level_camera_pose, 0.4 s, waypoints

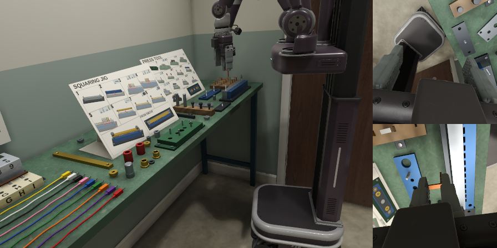R 216 296 1573, 1 100 1, 86 -1 -51, 21. L 146 201 1167, 1 100 0, -34 0 94, 94. Base. Camera 1263, -3 37 93, 100 8 0
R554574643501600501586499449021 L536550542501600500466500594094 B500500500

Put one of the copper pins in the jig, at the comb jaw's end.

R552575617502600499586498449010 L537550542501600500466500594094
